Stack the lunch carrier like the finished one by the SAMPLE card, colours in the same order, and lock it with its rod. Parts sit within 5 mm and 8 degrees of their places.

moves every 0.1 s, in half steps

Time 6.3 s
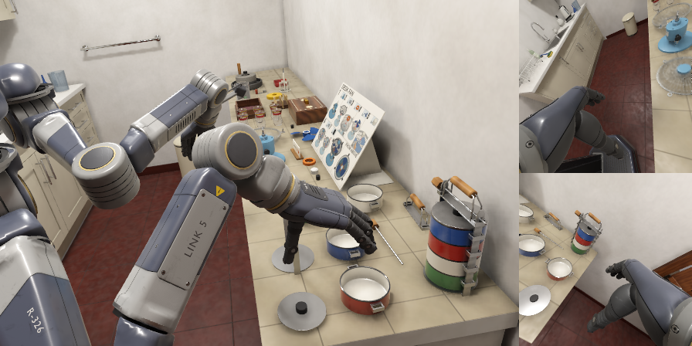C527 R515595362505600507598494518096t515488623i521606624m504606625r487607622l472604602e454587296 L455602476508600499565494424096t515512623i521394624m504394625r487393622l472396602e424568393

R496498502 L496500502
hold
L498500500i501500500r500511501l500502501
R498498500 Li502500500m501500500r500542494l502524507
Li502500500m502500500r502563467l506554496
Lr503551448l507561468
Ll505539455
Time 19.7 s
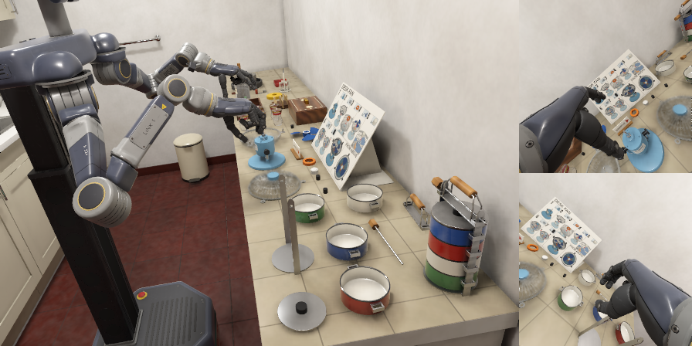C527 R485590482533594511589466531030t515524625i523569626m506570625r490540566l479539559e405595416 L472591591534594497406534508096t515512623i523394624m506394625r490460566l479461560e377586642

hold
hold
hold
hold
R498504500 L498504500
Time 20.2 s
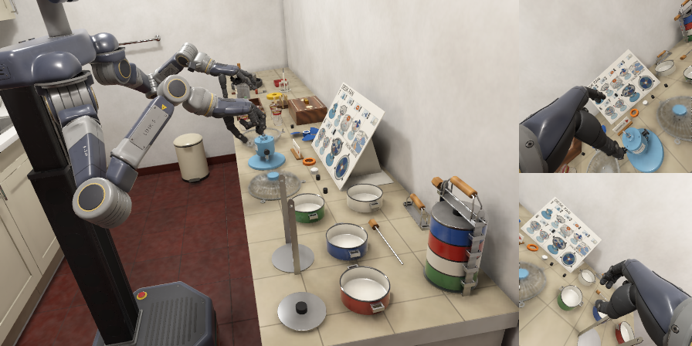C527 R485591482533594511589466531030t515524625i523569626m506570625r490540566l479539559e405595416 L472591590534594497406534508096t515512623i523394624m506394625r490460566l479461560e377586642

R498518498e500518500 L498518498e500518500
R498534498e500536500 L496534498e500536500
R498546500e498546502 L498546500e500546498
R498548500e496546502 L498546500e498546498
R496542500e498544502 L498542500e500542500
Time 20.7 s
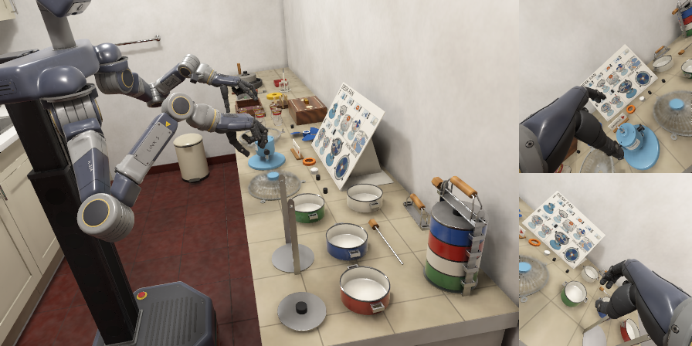C527 R485602481532594511589466531030t515524625i523569626m506570625r490540566l479539559e404605416 L472602590534594497406534508096t515512623i523394624m506394625r490460566l479461560e376595641

R496536500e502540500 L498538500e502538500
R498538500e502538500 L498538500e502540500
R498536500e504538500 L498536500e502538500
R498526500e510530498 L498526500e506530504
R498510500e510514496 Le508514504
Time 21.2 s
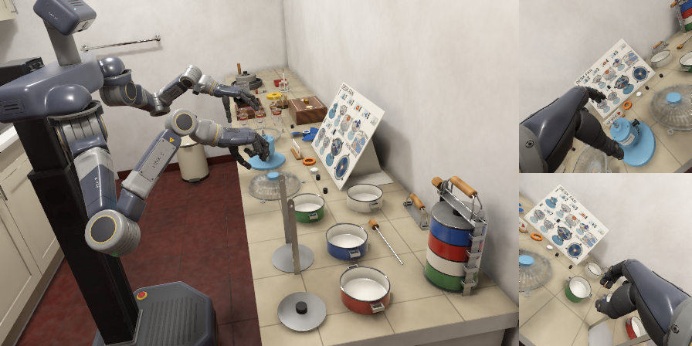C527 R485611482533594511589466530030t515524625i523569626m506570625r490540566l479539559e405615416 L472611590534594497406534508096t515512623i523394624m506394625r490460566l479461560e377605642

hold
hold
hold
hold
R514524506500504500500
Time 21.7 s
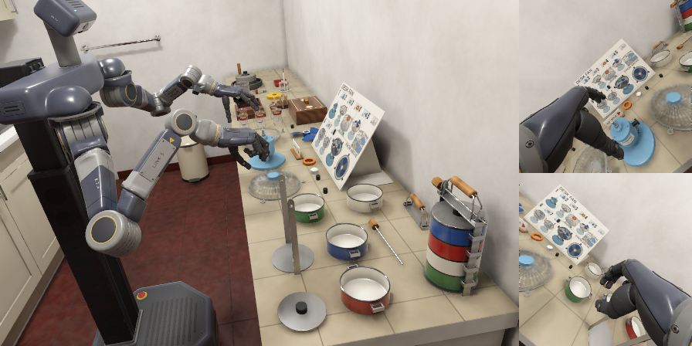C527 R485611482533594511589465530030t515524625i523569626m506570625r490540566l479539559e405615416 L472611590534594497406534508096t515512623i523394624m506394625r490460566l479461560e377606642

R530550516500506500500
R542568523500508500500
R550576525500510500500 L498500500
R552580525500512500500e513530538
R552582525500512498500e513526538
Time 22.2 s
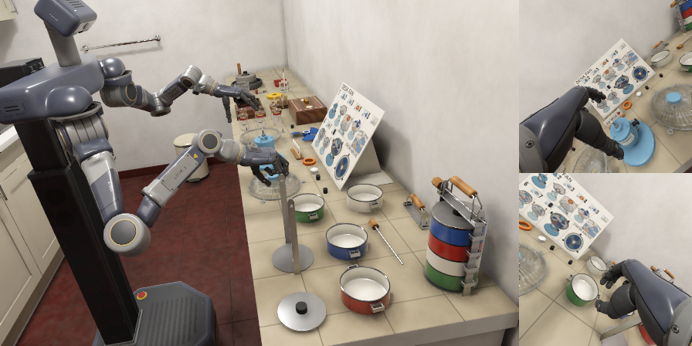C527 R499631488533594508592466522030t515524625i523569626m506570625r490540566l479539559e408624425 L472611590534594497406534508096t515512623i523394624m506394625r490460566l479461560e377606642

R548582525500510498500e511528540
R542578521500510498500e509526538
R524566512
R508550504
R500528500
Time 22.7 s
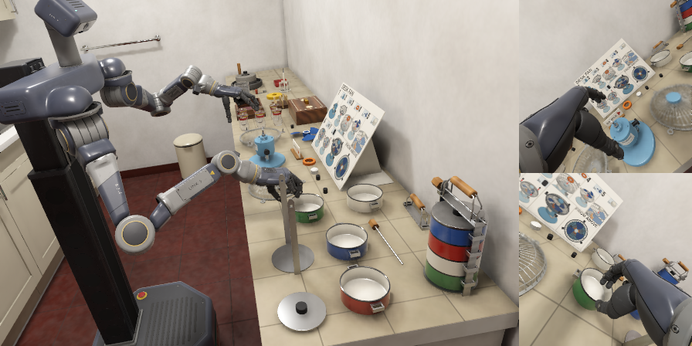C527 R506650492534594506592466517030t515524625i523569626m506570625r490540566l479539559e408630433 L472611590534594497406534508096t515512623i523394624m506394625r490460566l479461560e377606642

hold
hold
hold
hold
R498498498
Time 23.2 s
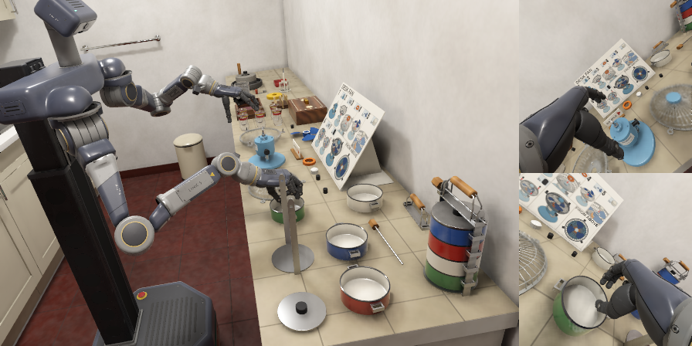C527 R506650492534594506592466517030t515524625i523569626m506570625r490540566l479539559e407631433 L472611590534594497406534508096t515512623i523394624m506394625r490460566l479461560e377606642

R498498496
hold
hold
hold
R474488502500500502500
R448476505500500504500
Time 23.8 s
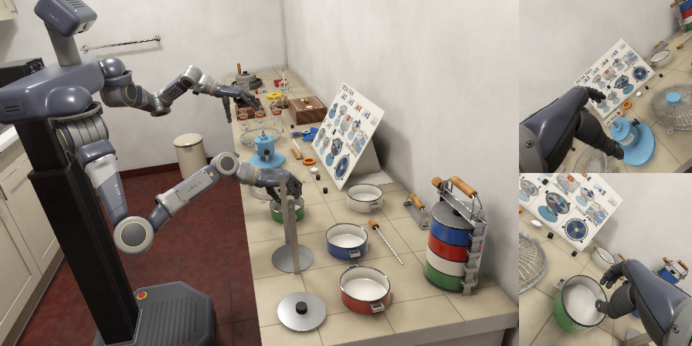C527 R504649492533594506593466517030t515524625i523569626m506570625r490540566l479539559e406631433 L472611590534594497406534508096t515512623i523394624m506394625r490460566l479461560e377606642

R430472507500500504500e470512496
R426480507500500504500e466512498
R452504505
R482528502
R496526500500500502500
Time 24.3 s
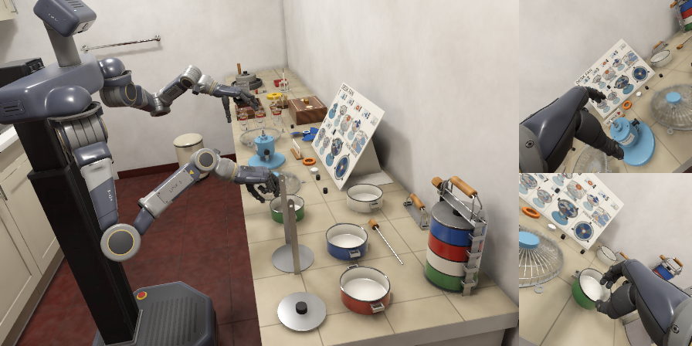C527 R490648493531595506593468517030t515524625i523569626m506570625r490540566l479539559e397635434 L472611590534594497406534508096t515512623i523394624m506394625r490460566l479461560e377606642

R498510498
hold
hold
R498524502t500506500i500495500m500496500
R498548502i500494500m500495500
